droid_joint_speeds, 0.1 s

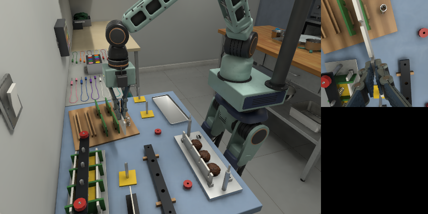R joints -34 37 -32 95 23 52 79, 558 101 152, 5 0 -100, -99 -9 -5, 5. Torso joints 439. Base. Camera 615 760 586, -25 -81 -53, -96 30 1

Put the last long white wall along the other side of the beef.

[-0.51, -0.36, -0.08, 0.50, -0.12, -0.12, 0.46, 1.00, 0.000, 0.000, 0.000, 0.00]
